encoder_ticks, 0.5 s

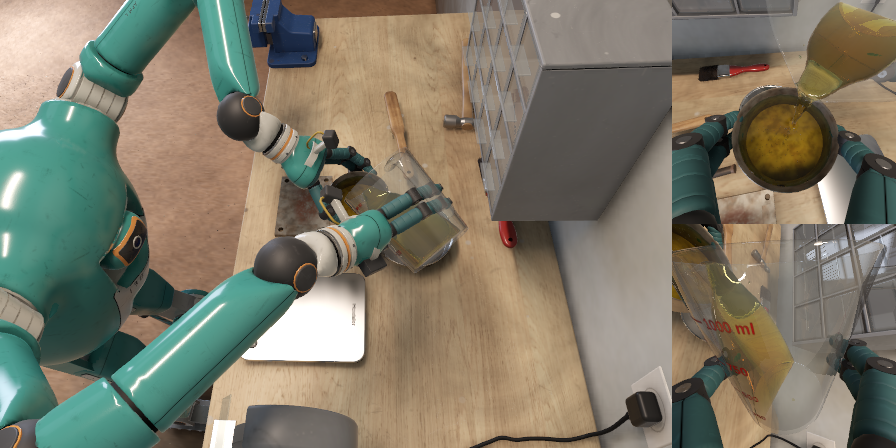R joints 140 71 -102 99 -85 24 -137, 661 -61 1126, 65 59 -47, 54 7 84, 101, tips 0 -62 145, 12 57 147, -12 56 147. L joints 151 57 -109 116 -111 57 1, 578 38 1048, 72 -15 -68, -20 -98 0, 94, tips 0 59 146, 12 -52 147, -12 -53 146. Torso joints 398. Camera 611 -464 1721, -8 55 -83, 100 4 -7
3639,2857,884,3179,1076,2318,484,101,0,-62,145,12,57,147,-12,56,147,3764,2696,805,3373,780,2698,2059,94,0,59,146,12,-52,147,-12,-53,146,398

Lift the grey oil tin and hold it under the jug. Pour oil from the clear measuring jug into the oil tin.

3650,2856,878,3186,1048,2323,500,87,0,-31,145,12,35,148,-12,34,148,3765,2696,806,3374,781,2699,2060,79,0,50,147,12,-46,147,-12,-45,147,398
